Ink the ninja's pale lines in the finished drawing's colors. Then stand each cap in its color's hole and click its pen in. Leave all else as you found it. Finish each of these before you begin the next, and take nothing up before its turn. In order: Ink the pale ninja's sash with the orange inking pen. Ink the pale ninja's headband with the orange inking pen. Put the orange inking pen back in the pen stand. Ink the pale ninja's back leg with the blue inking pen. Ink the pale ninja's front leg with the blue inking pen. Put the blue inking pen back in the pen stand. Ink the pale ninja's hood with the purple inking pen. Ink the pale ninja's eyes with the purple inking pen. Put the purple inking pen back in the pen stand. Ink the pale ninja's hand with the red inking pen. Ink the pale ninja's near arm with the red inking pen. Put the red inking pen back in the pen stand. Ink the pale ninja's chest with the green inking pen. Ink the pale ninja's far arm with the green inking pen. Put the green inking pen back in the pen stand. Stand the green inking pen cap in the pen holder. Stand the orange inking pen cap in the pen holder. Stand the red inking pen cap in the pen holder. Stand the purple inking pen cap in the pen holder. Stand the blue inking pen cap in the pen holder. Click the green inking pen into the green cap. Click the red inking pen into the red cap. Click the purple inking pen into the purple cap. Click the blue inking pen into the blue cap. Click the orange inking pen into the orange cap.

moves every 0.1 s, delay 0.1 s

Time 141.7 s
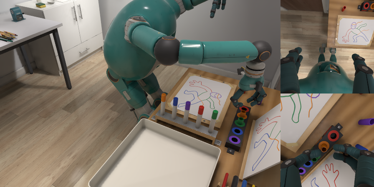C537 R600635411509600500597492524027t500477629i512522631m488521631e520577410 L586573504500600500449500414126t500575645i512426647m488426647e620550561

R522500550499500503500
R521501550500500503500
R521502549500500503500e533500521
R519502544e530498521
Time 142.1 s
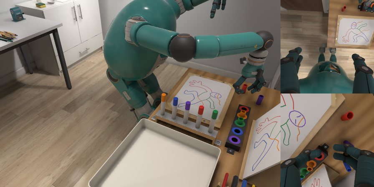C537 R609636433504600500597496524027t500477629i512522631m488521631e534578417 L586573504500600500449500414126t500575645i512426647m488426647e620550561

R517501539500500502500
R512502528
R508501519500499501500
R505500511
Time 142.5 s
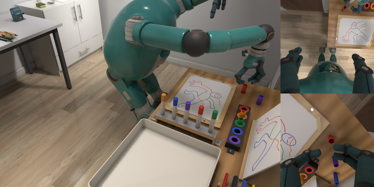C537 R617637449501600499597500524027t500477629i512522631m488521631e546578425 L587574504500600500449500414126t500575645i512426647m488426647e620550561

R503500507500500500500
hold
R501500502
hold
